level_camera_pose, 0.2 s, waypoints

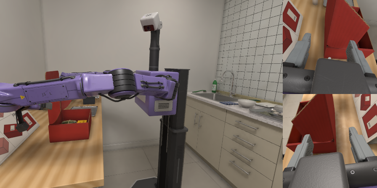R -529 175 989, 32 38 -87, -94 0 -34, 71. L -425 175 604, -17 38 91, 98 0 18, 70. Base. Camera 379, 1 18 98, 100 -3 0
R368544497532538413406500466071 L394544401483538591598500518070 B500500500

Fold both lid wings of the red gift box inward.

R370546491533537413406501465071 L393546407484537591598500518070
